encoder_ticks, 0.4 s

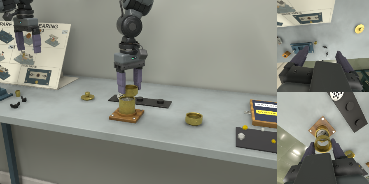R joints 69 43 -120 99 -48 -21 69, 362 -252 112, 0 0 -100, 96 -30 0, 56. L joints -18 -3 0 121 -13 -103 11, 324 221 202, 0 0 -100, 0 -100 0, 94. Torso joints 688. Base. Camera -388 -778 415, 79 52 -33, 55 -84 1
2835,2539,687,3172,1503,1806,2832,56,1846,2011,2053,3424,1898,871,2178,94,688,0,0,2048

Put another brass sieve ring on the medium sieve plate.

2818,2502,693,3136,1507,1809,2821,50,1847,2010,2053,3423,1898,871,2178,94,688,0,0,2048
